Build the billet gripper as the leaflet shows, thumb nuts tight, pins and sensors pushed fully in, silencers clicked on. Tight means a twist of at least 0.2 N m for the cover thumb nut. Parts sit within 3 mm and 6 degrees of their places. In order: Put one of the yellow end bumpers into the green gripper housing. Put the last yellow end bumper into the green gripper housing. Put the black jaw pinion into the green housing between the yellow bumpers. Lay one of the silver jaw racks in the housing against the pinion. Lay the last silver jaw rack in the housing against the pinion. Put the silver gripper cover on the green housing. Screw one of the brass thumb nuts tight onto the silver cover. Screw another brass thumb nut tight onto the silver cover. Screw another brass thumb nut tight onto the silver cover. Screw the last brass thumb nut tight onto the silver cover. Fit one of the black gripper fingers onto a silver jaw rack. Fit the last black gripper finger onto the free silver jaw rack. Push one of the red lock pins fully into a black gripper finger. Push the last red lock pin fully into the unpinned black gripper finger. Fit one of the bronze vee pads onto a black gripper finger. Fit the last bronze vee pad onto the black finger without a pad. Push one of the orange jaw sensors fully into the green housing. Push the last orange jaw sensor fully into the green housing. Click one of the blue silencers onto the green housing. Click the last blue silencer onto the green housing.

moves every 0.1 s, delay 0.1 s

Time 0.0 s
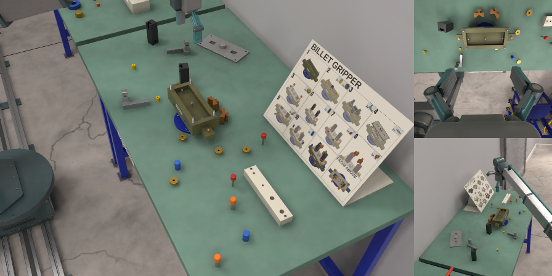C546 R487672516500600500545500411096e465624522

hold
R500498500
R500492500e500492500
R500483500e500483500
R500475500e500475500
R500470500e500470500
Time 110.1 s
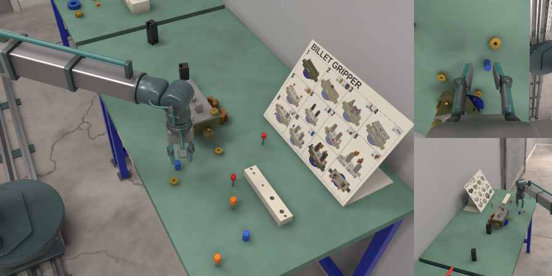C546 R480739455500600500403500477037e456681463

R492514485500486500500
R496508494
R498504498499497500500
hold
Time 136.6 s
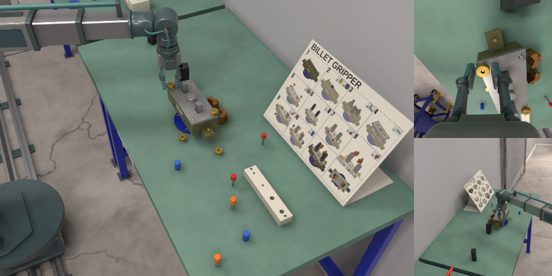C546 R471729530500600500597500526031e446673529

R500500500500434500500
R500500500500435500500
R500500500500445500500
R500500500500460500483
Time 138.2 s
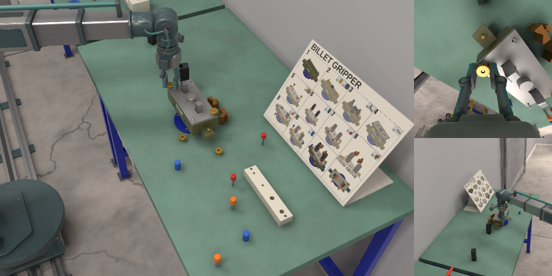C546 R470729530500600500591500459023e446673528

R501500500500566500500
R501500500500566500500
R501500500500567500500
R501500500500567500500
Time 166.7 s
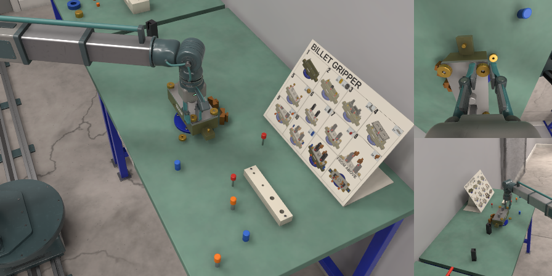C546 R489729490500600500405500468023e465672494

R500500499500566500500
R500500499500566501500
R500500499500566501500
R500501499500566500500
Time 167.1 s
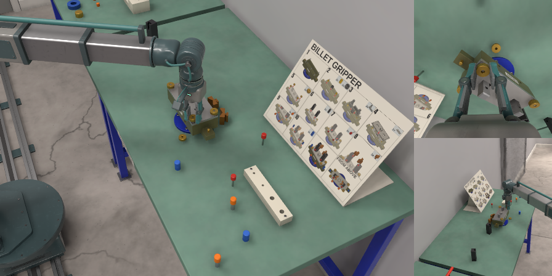C546 R489729490500600500412500548023e465672494

R500501499500565500500
R500501499500555500500
R500500499500542500500
R500500499500525500500
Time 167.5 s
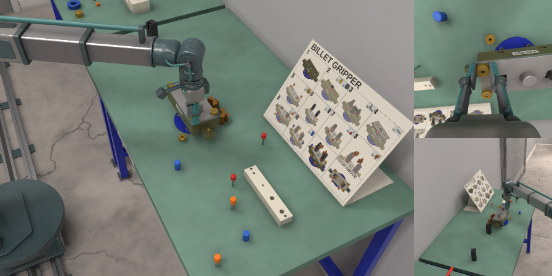C546 R490729490500600500465500594023e465672494

hold
hold
hold
hold
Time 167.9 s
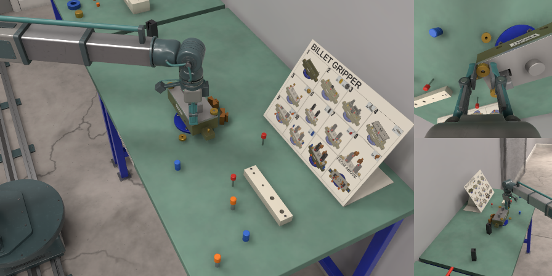C546 R490729490500600500494500600023e465672494

R500500499500488500510
R500500499500475500508
R500500499500457500500
R500500501500444500500
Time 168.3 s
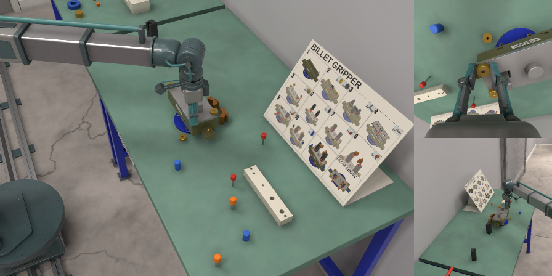C546 R490729490500600500481500598031e465672494

R500500501500437500500
R500500501500435500500
R500500500500434500500
R500500500500434500500
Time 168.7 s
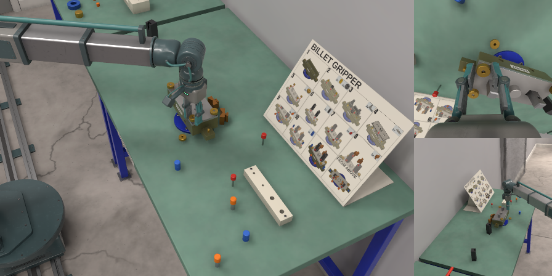C546 R490729490500600500427500568031e465672494

R500500500500434500500
R500500500500434500500
R500500500500433500500
R500500500500433500500
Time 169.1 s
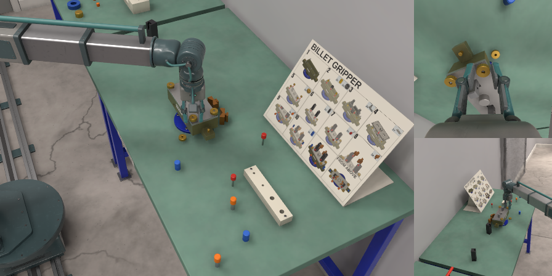C546 R490729490500600500402500482031e465672494

R500500500500434500500
R500500500500434500500
R500500500500434500500
R500500500500434500500
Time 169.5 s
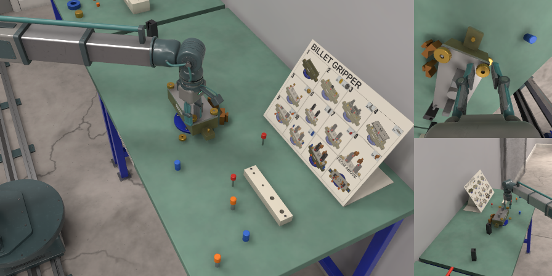C546 R490729490500600500438500421031e465672494

R500500500500434500500
R500500500500434500500
R500500500500433500500
R500500500500433500500
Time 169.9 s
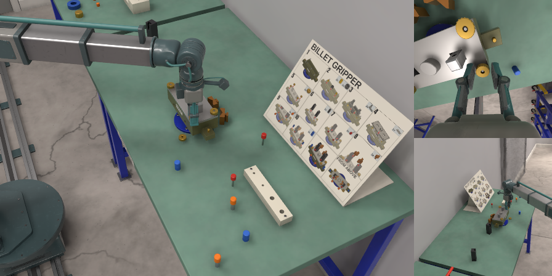C546 R490729490500600500527500404031e465672494

R500500500500434500500
R500500500500434500500
R500500500500434500500
R500500500500434500500
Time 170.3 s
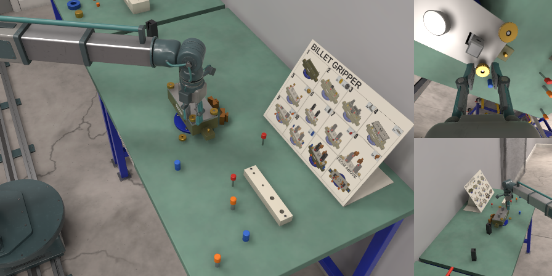C546 R490729490500600500589500455031e465672494

R500500500500434500500
R500500500500434500500
R500500500500434500500
R500500500500435500500
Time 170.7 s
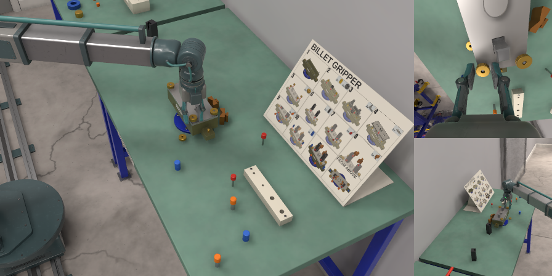C546 R490729490500600500594500535031e465672494

R500500500500445500500
R500500500500460500483
R500500500500487500500
R500500500500513500500
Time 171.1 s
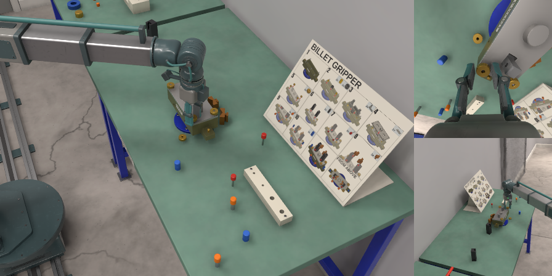C546 R490729490500600500554500584031e465672494

R500500500500538499500
R500500500500554500500
R500500500500563500500
R500500500500566500500
